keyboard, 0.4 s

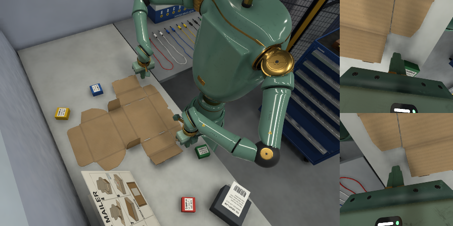R -67 910 820, -6 99 11, -87 0 -50, 0. L 171 910 408, 6 99 -10, 87 -1 50, 0. Base. Camera 945, 8 84 54, 100 -10 0

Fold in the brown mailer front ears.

R> d17 f19 s26 L> a14 f20 w27
